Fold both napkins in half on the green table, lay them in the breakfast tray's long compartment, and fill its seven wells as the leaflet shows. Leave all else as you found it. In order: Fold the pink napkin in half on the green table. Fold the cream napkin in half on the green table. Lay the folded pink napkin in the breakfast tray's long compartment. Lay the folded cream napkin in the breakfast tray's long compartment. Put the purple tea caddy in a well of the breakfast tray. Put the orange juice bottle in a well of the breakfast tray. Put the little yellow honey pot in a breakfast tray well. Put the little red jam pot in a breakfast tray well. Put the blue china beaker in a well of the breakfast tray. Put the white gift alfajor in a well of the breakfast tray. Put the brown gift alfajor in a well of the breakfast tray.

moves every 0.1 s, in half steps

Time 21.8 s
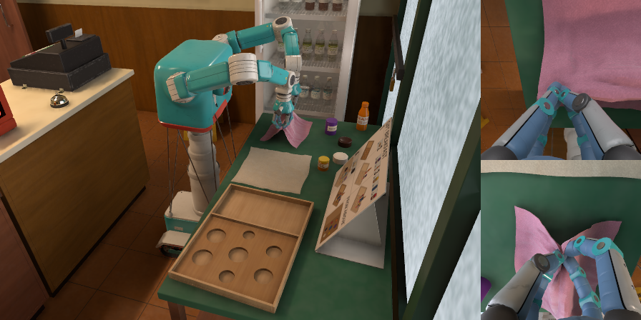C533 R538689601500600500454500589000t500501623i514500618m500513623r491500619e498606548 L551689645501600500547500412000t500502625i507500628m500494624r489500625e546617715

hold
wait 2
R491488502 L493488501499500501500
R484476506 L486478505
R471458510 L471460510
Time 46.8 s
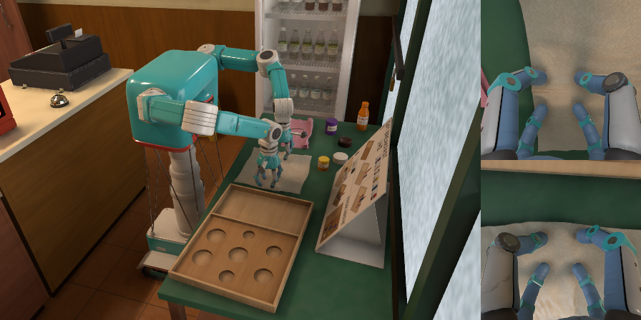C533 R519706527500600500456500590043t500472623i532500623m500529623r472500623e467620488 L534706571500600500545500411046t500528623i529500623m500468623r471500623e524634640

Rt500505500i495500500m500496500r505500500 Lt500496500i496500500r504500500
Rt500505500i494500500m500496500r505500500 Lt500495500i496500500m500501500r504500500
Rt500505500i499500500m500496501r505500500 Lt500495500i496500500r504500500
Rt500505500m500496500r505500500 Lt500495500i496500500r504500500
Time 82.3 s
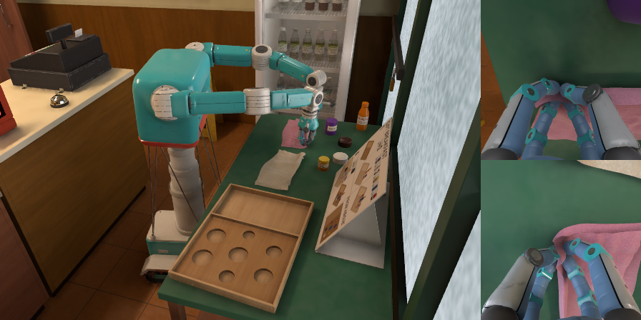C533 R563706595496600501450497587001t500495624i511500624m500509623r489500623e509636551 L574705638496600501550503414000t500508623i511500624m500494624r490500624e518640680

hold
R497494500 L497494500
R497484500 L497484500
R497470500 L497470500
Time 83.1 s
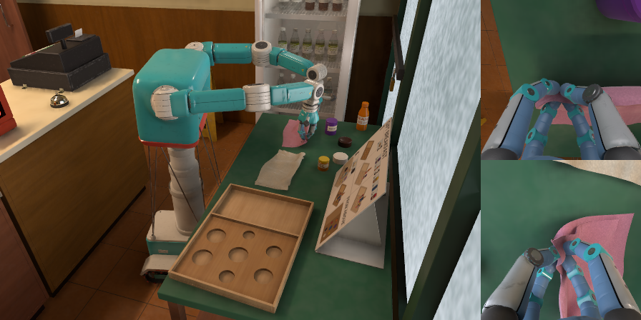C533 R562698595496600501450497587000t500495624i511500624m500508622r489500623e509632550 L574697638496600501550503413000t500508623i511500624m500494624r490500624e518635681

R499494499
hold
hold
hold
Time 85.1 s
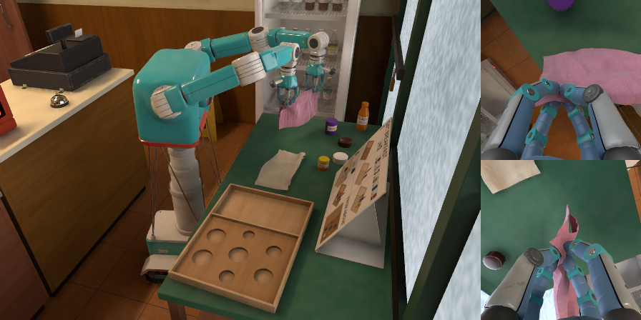C533 R541665609500600500507500600000t500495624i511500624m500508622r489500623e502605548 L575664639500600501492501400001t500508623i511500624m500494624r490500624e516618681

R457496542500532500500 L486494499500532500500
R457496542501532501500 L486494499500532500500
R460494542503534500500 L483494496500532500500
R461494543501534499500 L483494496499532501500
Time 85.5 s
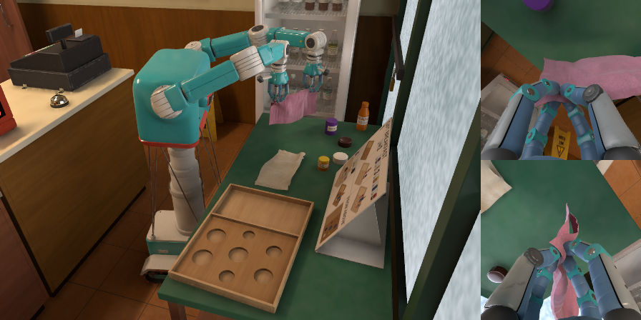C533 R532664618500600500532500595000t500495624i511500624m500508622r489500623e501602552 L572664638500600501468501405001t500508623i511500624m500494624r490500624e516617684

R461496543500532500500 L480494496499532501500
R464496543500532500500e490484536 L478496496500532500500
R465494542500532500500e487482539 L479496495500532500500
R467494544500532500500 L476494495500532500500
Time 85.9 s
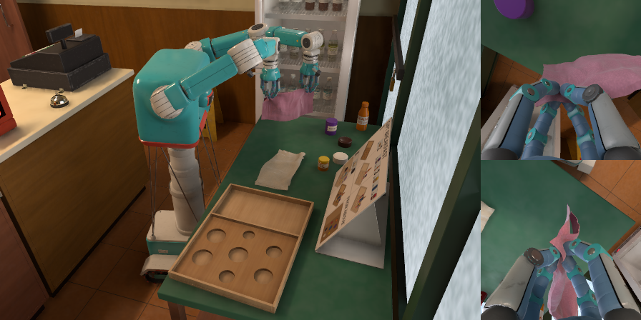C533 R524664628500600500553500585000t500495624i511500624m500508622r489500623e498598560 L568663637500600500447500416001t500508623i511500624m500494624r490500624e516617688

R471496540500530500500 L476494495500530500500
R476496533501526499500 L480494496500524500500
R483496523501518499500 L486496496500518500500
R489496515500510500500 L489496497500510500500
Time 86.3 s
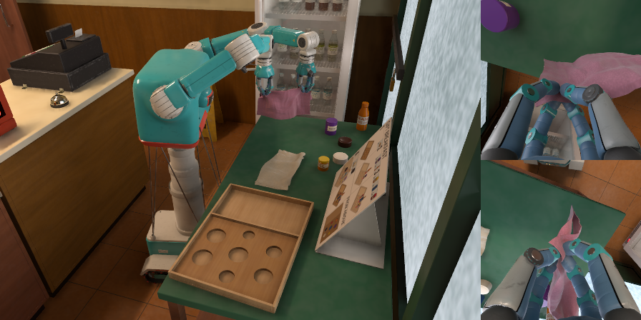C533 R519664635500600500568500573000t500495624i511500624m500508622r489500623e497597566 L564663636500600501432500427001t500508623i511500624m500494624r490500624e516616690

L494498500500504500500
L497498500
hold
hold
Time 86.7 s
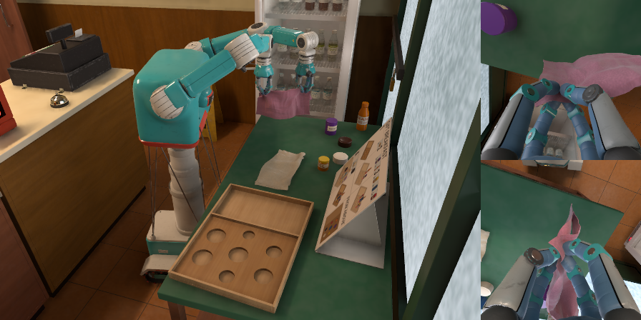C533 R518663636500600500570500572000t500495624i511500624m500508622r489500623e496597567 L563663636500600501430500428001t500508623i511500624m500494624r490500624e516616690

R497498500
hold
B499500497
B498500491
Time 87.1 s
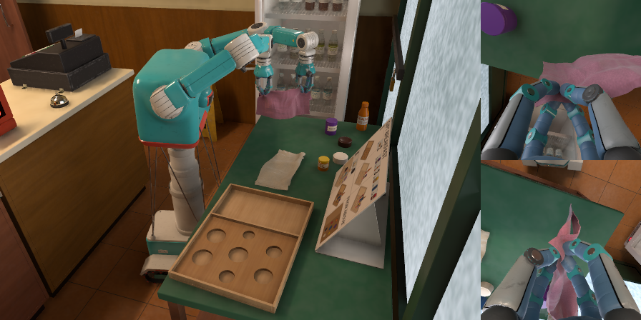C533 R518664635500600500570500572000t500495624i511500624m500508622r489500623e496597567 L563663636500600501430500428001t500508623i511500624m500494624r490500624e516616690

B496500482
B493500472
R497496500500502500500 B490499464
L497496497 B489498456
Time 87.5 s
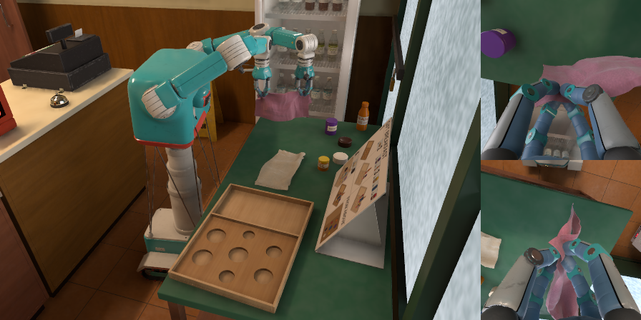C533 R516663629500600500576500565000t500495624i511500624m500508622r489500623e490597563 L560663626500600501425500434001t500508623i511500624m500494624r490500624e518616685

R499498499 L499496499500502500500 B487497448
B485495440
B483494430
L497496500 B482493419
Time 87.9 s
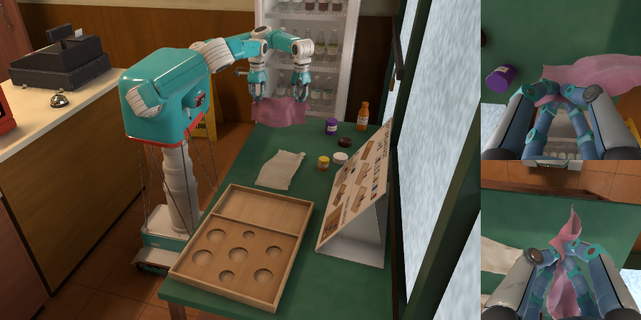C533 R510663618500600500584500554000t500495624i511500624m500508622r489500623e476597557 L554663609500600501416500446001t500508623i511500624m500494624r490500624e519616674

R499496499 L497498497 B481491410
R500498497 B480490402
L501498499 B479488395
L499496499 B478486393
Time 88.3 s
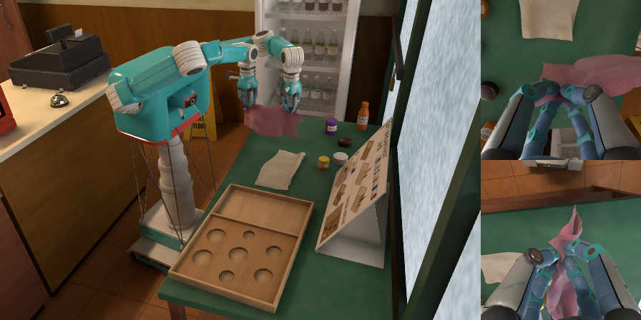C533 R500663603500600500594500534000t500495624i511500624m500508622r489500623e454597551 L540663584500600501406500465001t500508623i511500624m500494624r490500624e521616656

R499498499 B478483392
B479481391
B480478391
B482476392
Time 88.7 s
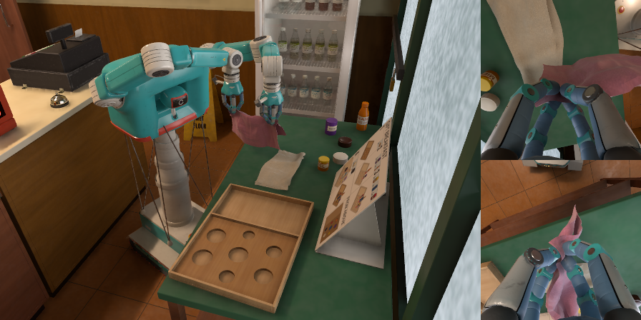C533 R484663589500600500599500511000t500495624i511500624m500508622r489500623e428597549 L519662561500600501401500489000t500508623i511500624m500494624r490500624e518616635

L500498500 B483474395
B485472398
B486469402
B486467407
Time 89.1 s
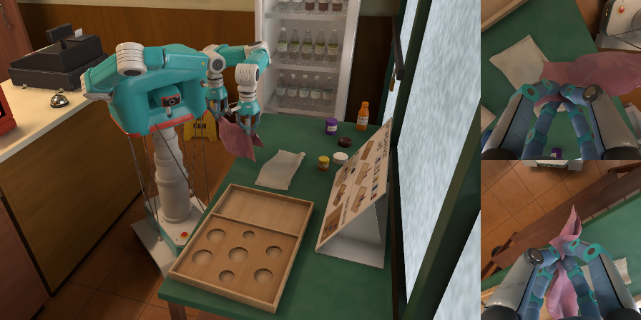C533 R470663578500600500599500490000t500495624i511500624m500508622r489500623e405597552 L498663543500600500401500510000t500508623i511500624m500494624r490500624e512616616

B487465412
B489463419
B490461426
B492460433
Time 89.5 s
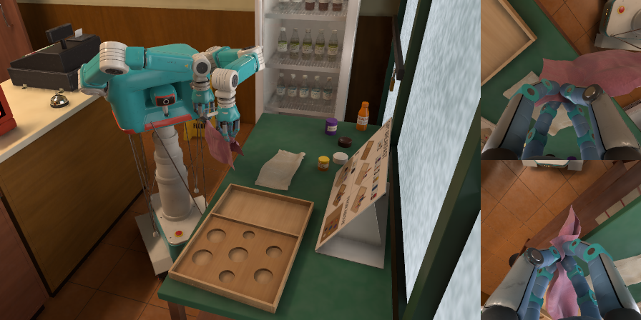C533 R460663573500600500597500476000t500495624i511500624m500508622r489500623e390597557 L483663535501600500403500524000t500508623i511500624m500494624r490500624e505616603

B493458441
L497498500 B495456457
R503498503 L506498503 B497455468
B500453481
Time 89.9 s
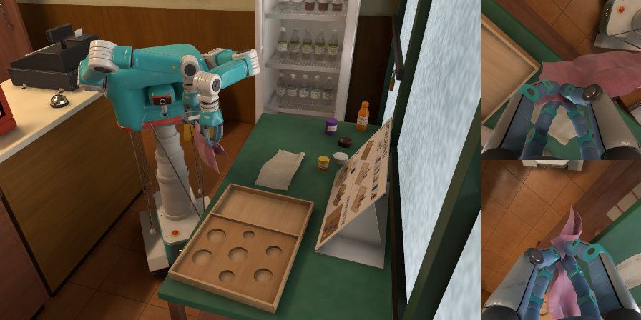C533 R450663567500600500593500463000t500495624i511500624m500508622r489500623e379597560 L467662526501600500407500537000t500508623i511500624m500494624r490500624e500616592

B506451496
L504500499 B514451501
R504498502 B523450493
B533450482
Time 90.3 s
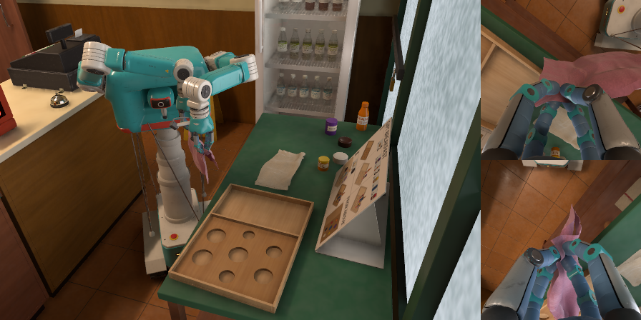C533 R446663556500600500590500456000t500495624i511500624m500508622r489500623e375597556 L461662513501600500410501544000t500508623i511500624m500494624r490500624e498616578

B542449471
L499500496 B549448460
R497500497 B556447452
L496498498 B561445449
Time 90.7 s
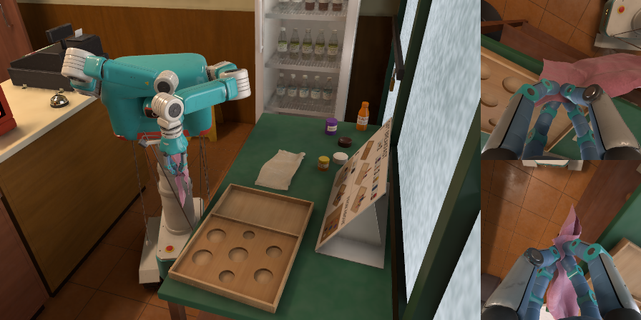C533 R435663526500600500580500440000t500495624i511500624m500508622r489500623e366597540 L442662481501600500420500560000t500508623i511500624m500494624r490500624e491616541

B564444446
B565442444
B565440446
B562439450
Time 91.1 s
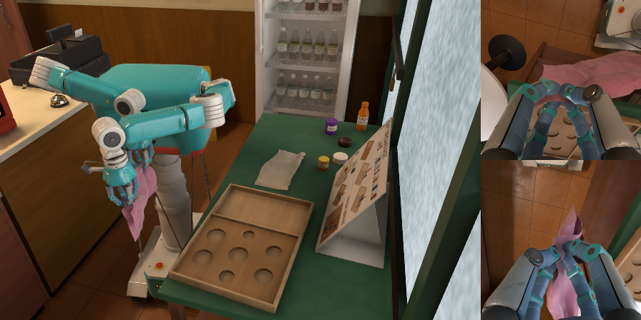C533 R417663495500600500566500425000t500495624i511500624m500508622r490500623e350597521 L415663450501600500434500575000t500508623i511500624m500494624r490500624e472616493

B558437456
L500496503 B552435464
B544434472
B535433482
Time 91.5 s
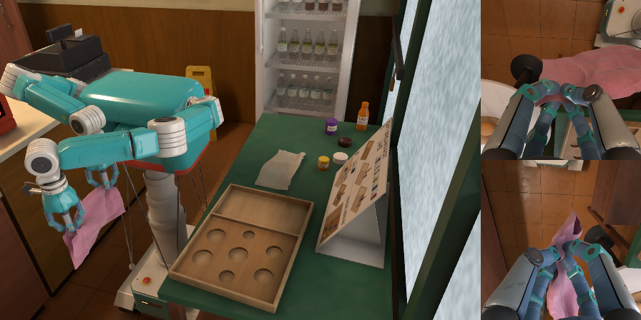C533 R394664467500600500550500413000t500495624i511500624m500508622r490500623e335597508 L382663423501600500450500587000t500508623i511500624m500494624r490500624e449616458

B526431493
L504494504 B516430505
L505494506499498501500
R505494506 L505494506 B501428526
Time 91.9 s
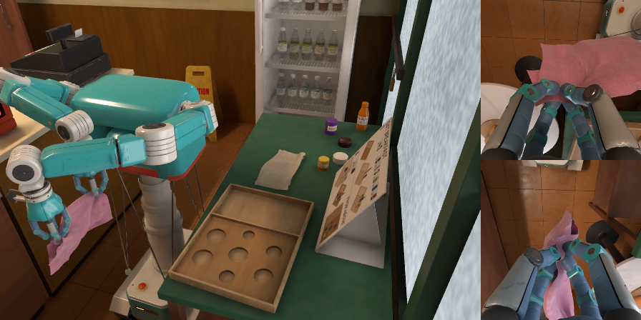C533 R390664461501600500550500413000t500495624i511500624m500508622r490500623e331597501 L379663418501600500450500587000t500508623i511500624m500494624r490500624e445616449

R511496506499498501500 B498431508
B500434491
B504434502
B507434527
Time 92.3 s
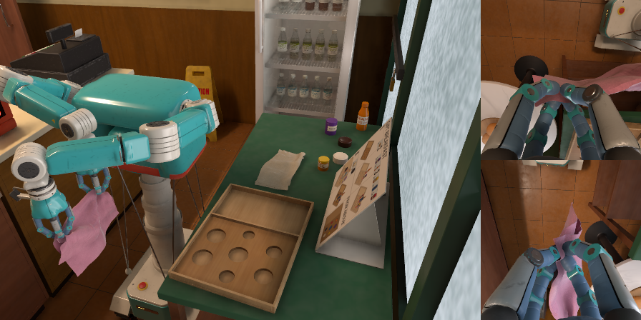C533 R392663462500600500551499414000t500495624i511500624m500508622r490500623e332597501 L381663419501600500449501586000t500508623i511500624m500494624r490500624e446616450

R507500499 B508433557
R508496506 L508494503 B507434571
R505496506 B505437566
B504441552
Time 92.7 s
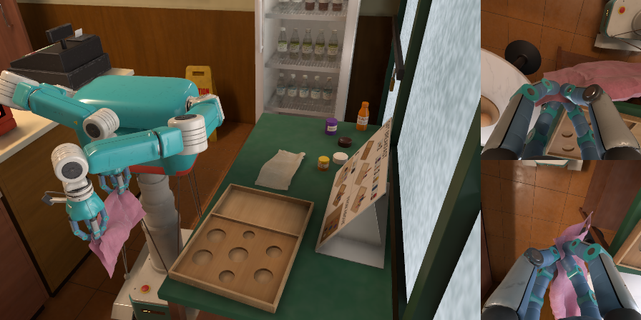C533 R407663462500600500565500424000t500495624i511500624m500508622r490500623e340597490 L404662417500600500435500576000t500508623i511500624m500494624r490500624e462616458

B506443559
B508443584
R508496503 L510496502 B506445595
B503449599
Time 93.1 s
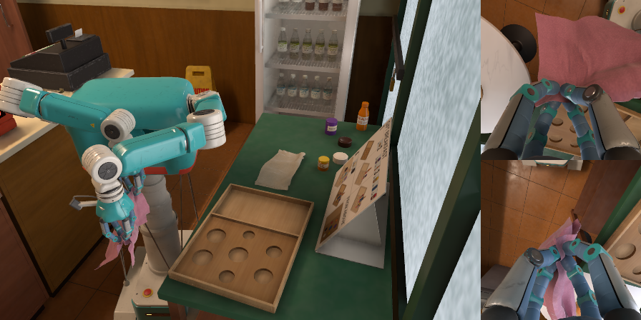C533 R422663461500600500578500437000t500495624i511500624m500508622r490500623e349597479 L426663417501600500422501563000t500508623i511500624m500494624r490500624e473616466

L500498500 B502452599
B502457586
L497498500 B503461583
B505463594
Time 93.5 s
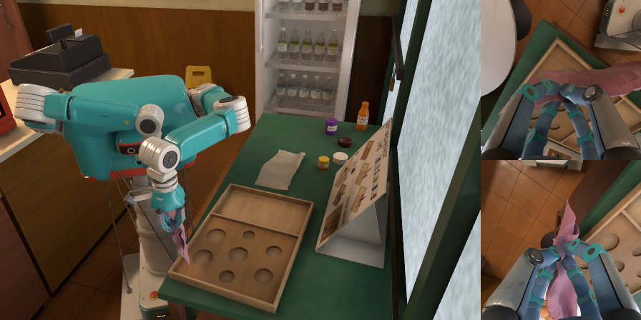C533 R440663468501600500590499457000t500495624i511500624m500508622r490500623e366597468 L455663426501600500410501543000t500508623i511500624m500494624r490500624e490616485

B506466600
R503498503 B506470600
L500498500 B506474601
B507477597
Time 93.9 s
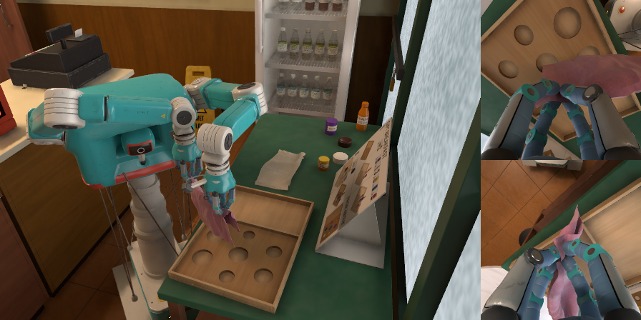C533 R459663480500600500598500481000t500495624i511500624m500508622r490500623e387597460 L485663442500600500402500518000t500508623i511500624m500494624r490500624e503616509

B508481592
B508484591
R500498500 B509487590
B509491583
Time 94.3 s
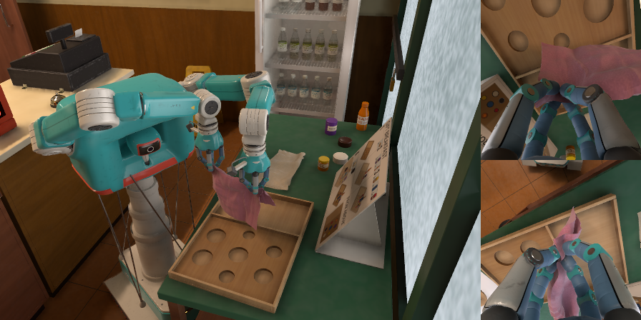C533 R473663493500600500600500505000t500495624i511500624m500508622r490500623e408597457 L507663463500600500400500495000t500508623i511500624m500494624r490500624e509616532

B510493579
B510496573
B510499567
B509501561
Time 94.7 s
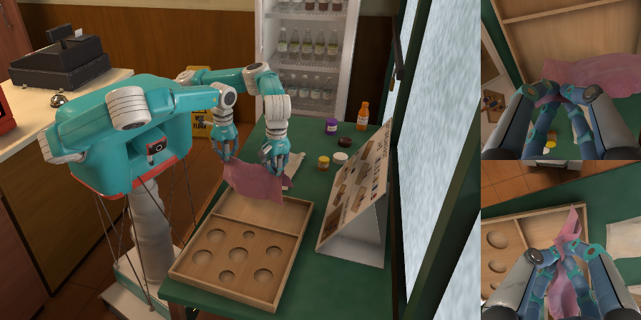C533 R483663507500600500597500525000t500495624i511500624m500508622r490500623e427597459 L522663484500600500403500475000t500508623i511500624m500494624r490500624e510616553

B509503553
L499498499 B508505546
B507507538
B505509530
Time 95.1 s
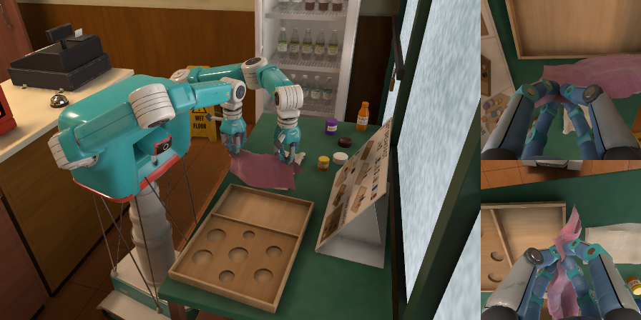C533 R490664516500600500592500538000t500495624i511500624m500508622r490500623e441597461 L531663499500600500408500462000t500508623i511500624m500494624r490500624e509616567

B504510521
R497496500 B503511515
R496496498 L496494498 B502512509
hold
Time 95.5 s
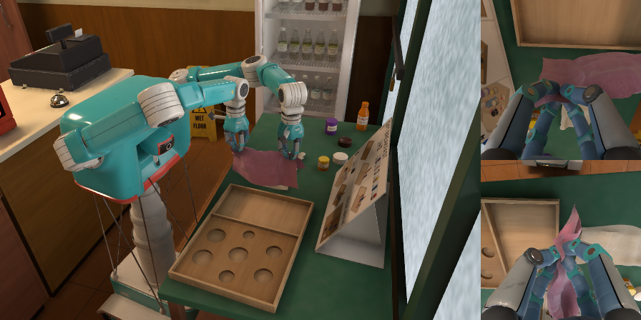C533 R492663518500600500591500542000t500495624i511500624m500508622r490500623e446597462 L534663503500600500409500458000t500508623i511500624m500494624r490500624e509616571

hold
hold
hold
hold
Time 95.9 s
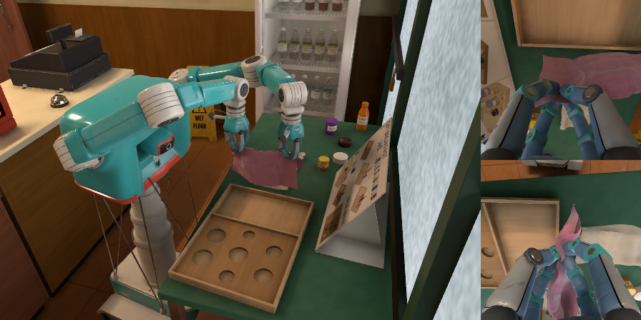C533 R492663518500600500591500542000t500495624i511500624m500508622r490500623e447597462 L534663503500600500409500458000t500508623i511500624m500494624r490500624e509616571

R499498501 L499498501
hold
hold
hold
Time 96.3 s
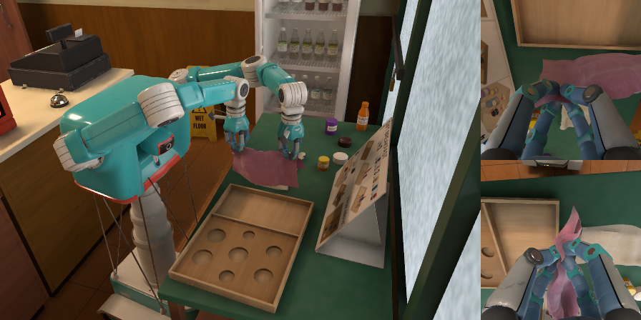C533 R492663518500600500591500542000t500495624i511500624m500508622r490500623e447597462 L534663503500600500409500458000t500508623i511500624m500494624r490500624e509616571

B500500500
hold
hold
hold
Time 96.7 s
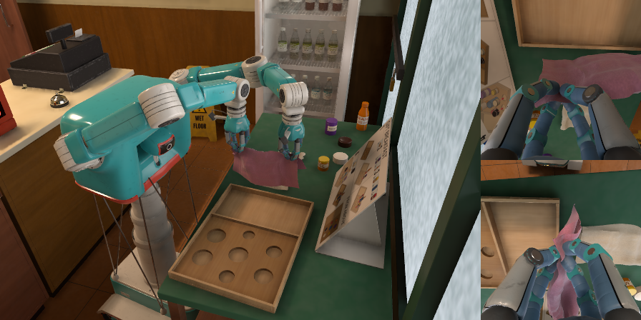C533 R492664518500600500591500542000t500495624i511500624m500508622r490500623e447597462 L534663503500600500409500458000t500508623i511500624m500494624r490500624e509616571

hold
hold
hold
hold
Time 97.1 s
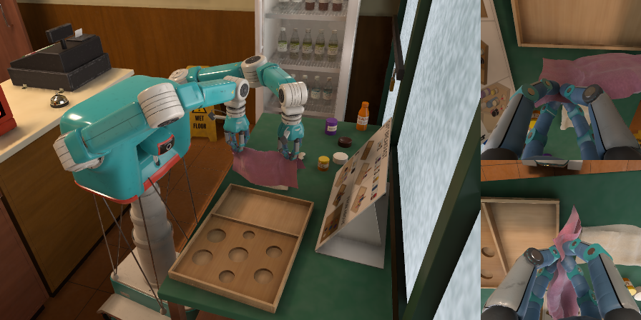C533 R492663518500600500591500542000t500495624i511500624m500508622r490500623e447597462 L534663503500600500409500458000t500508623i511500624m500494624r490500624e509616571

hold
hold
hold
R503498492 L502496490
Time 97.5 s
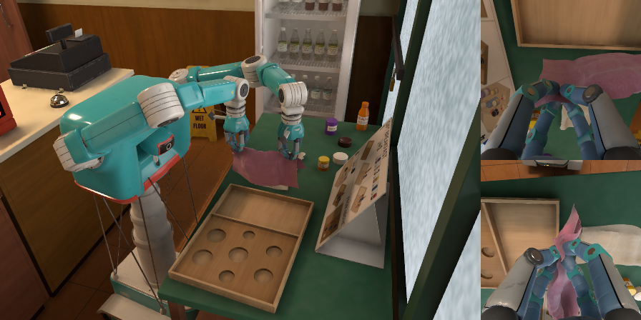C533 R492663518500600500591500542000t500495624i511500624m500508622r490500623e447597462 L534663502500600500409500458000t500508623i511500624m500494624r490500624e509616571

R507498481 L507496478
R513498461500502500500 L513498458500502500500
R518496449 L518498449
R516496456 L515498454
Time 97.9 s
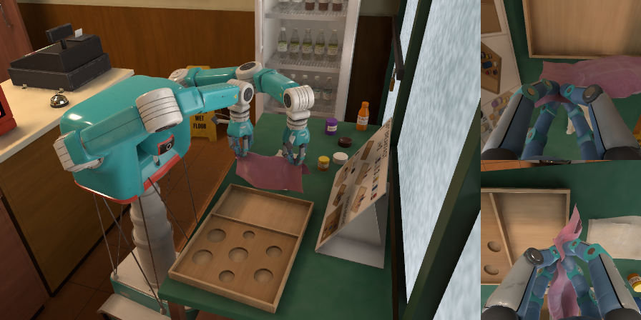C533 R495663510500600500591500541000t500495624i511500624m500508622r490500623e446598457 L537663493500600500409500459000t500508623i511500624m500494624r490500624e504618559

R510496472 L509498471
R503498489 L503496489
R500498497499500501500
hold
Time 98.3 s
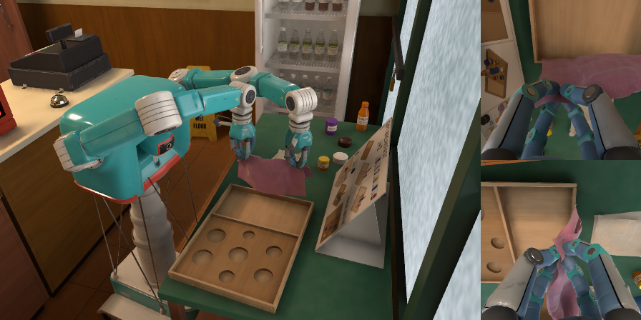C533 R496664507500600500591500541000t500495624i511500624m500508622r490500623e446599455 L538663491500600500409500459000t500508623i511500624m500494624r490500624e500619552

hold
R497496500 L497496500
hold
hold
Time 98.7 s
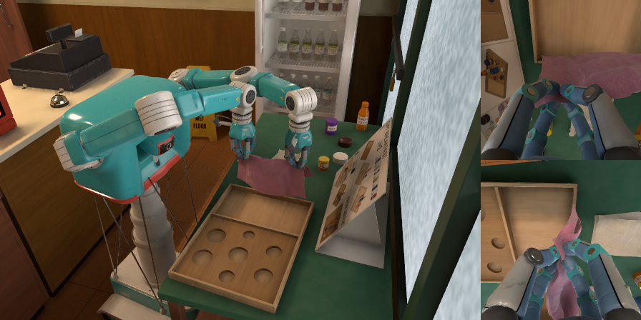C533 R496663507500600500591501541000t500495624i511500624m500508622r490500623e446599455 L538663491500600500409500459000t500508623i511500624m500494624r490500624e500619552

hold
hold
hold
hold
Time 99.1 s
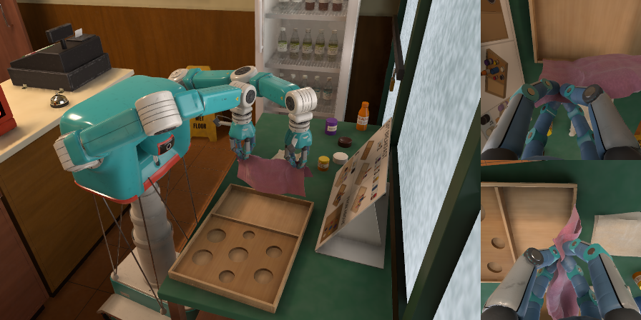C533 R496663507500600500591501541000t500495624i511500624m500508622r490500623e446599455 L538663491500600500409500459000t500508623i511500624m500494624r490500624e500619552

hold
hold
hold
hold
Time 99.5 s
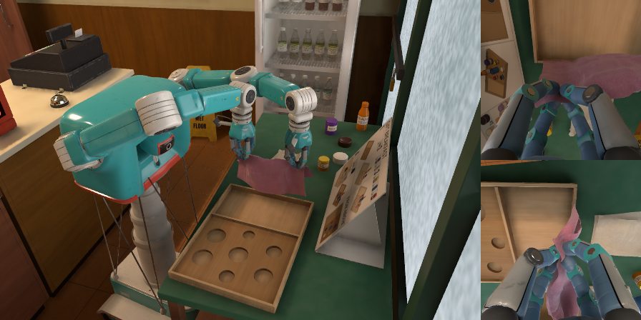C533 R496663507500600500591500541000t500495624i511500624m500508622r490500623e446599455 L538663491500600500409500459000t500508623i511500624m500494624r490500624e500619552

hold
hold
hold
hold
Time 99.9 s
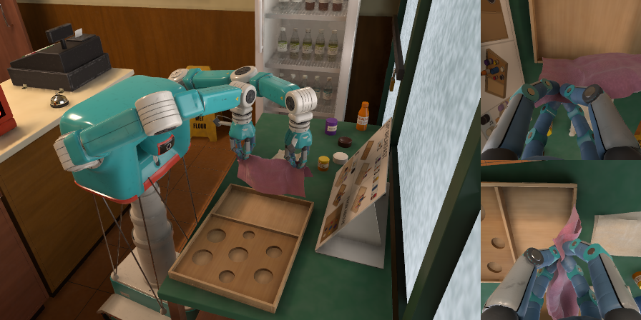C533 R496663507500600500591500541000t500495624i511500624m500508622r490500623e446599455 L538663491500600500409500459000t500508623i511500624m500494624r490500624e500619552

hold
hold
hold
R497506503 L499506501
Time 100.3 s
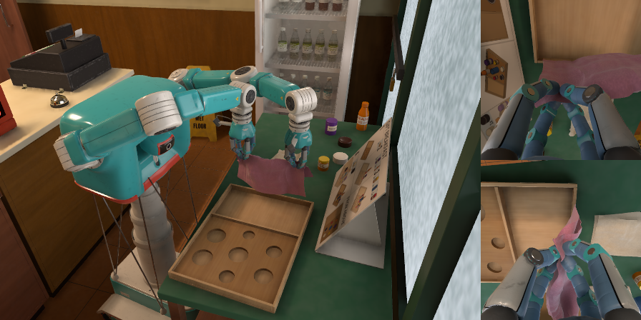C533 R496664507500600500591500541000t500495624i511500624m500508622r490500623e446599455 L538663491500600500409500459000t500508623i511500624m500494624r490500624e500619552

R496518504501498499500 L497518506
R496532504501496499500 L498532510499498501500
R497540506500496500500e507514502 L499540511499494501500
R494546503500496500500e508514503 L497546511500494500500
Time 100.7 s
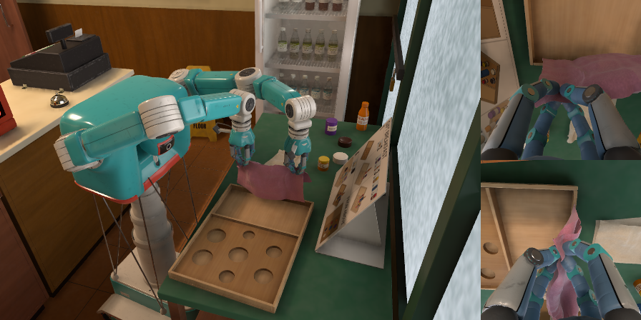C533 R496671508500600500590500543000t500495624i511500624m500508622r490500623e448601455 L538671492500600500410500456000t500508623i511500624m500494624r490500624e503622556

R493546498499496499500 L494546505500496500500
R488544484 L489544488
R484544471500500500500 L484542471
R483542464 L481542458500502500500
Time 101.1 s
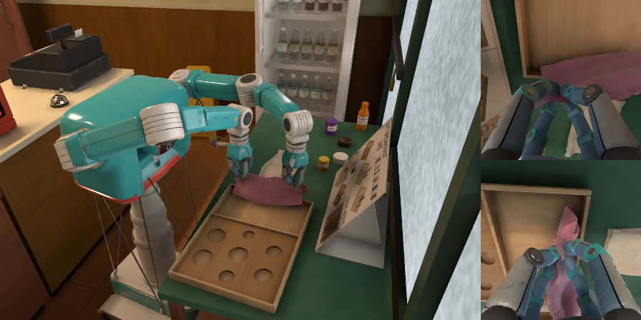C533 R494682503500600500590500544000t500495624i511500624m500508622r490500623e448605452 L536681489499600500410499455000t500508623i511500624m500494624r490500624e504627555

R482542462500502500500 L480540456500504500500
R482540462500504500500 L481540458494504497500
R481540461 L481540458489502494500
R482540462500502500500e492510470 L481540461488502492500
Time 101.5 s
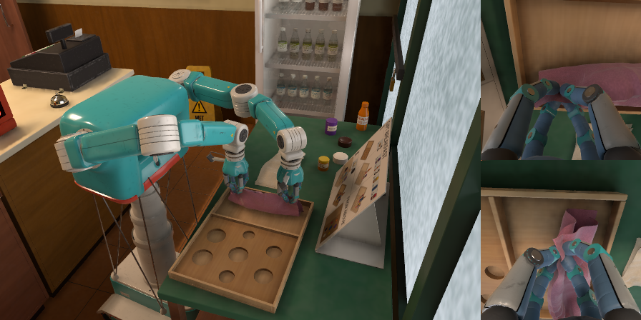C533 R490691495500600500591500542000t500495624i511500624m500508622r490500623e447608444 L532690479502600495409500458000t500508623i511500624m500494624r490500624e499633547

R482540462e491510473 L481540461488502492500
R482538462500502500500e493512474 L481540458489502494500
R483536464500504500500 L481536461490502495500
R489528473 L487526471492502497500
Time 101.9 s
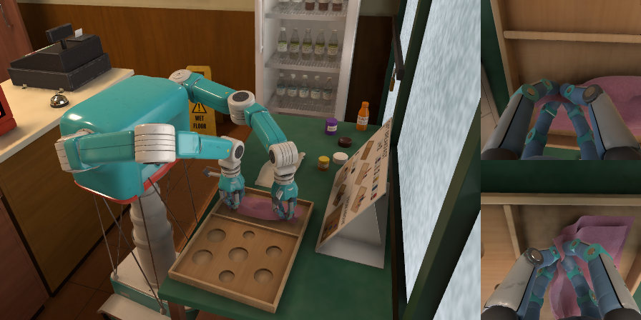C533 R487700487500600500592500540000t500495624i511500624m500508622r490500623e446611438 L528699470506599487409500459000t500508623i511500624m500494624r490500624e496639544

R491518484 L492516483492502497500
L495506491
L497500500497500500500
hold
